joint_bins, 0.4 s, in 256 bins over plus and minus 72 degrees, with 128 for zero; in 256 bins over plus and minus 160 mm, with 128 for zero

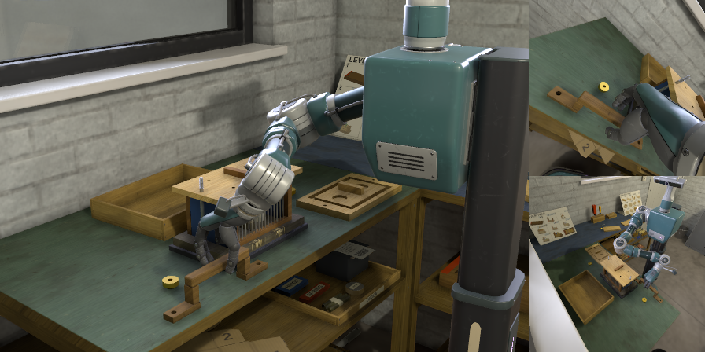R joints 68 -5 -101 107 31 -108 115, 367 187 914, 4 -1 -100, 99 -10 4, 41, tips 15 19 124, 23 75 125, 7 75 125, -10 40 62, -22 40 56. Torso joints 750. Base. Camera -316 1100 1486, 50 -80 -33, -85 -53 -1

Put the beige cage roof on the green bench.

125 128 131 128 125 126 125 112 128 128 128 128 128 128 128 128 128 128 128 129 128 128 129 128 128 128 128
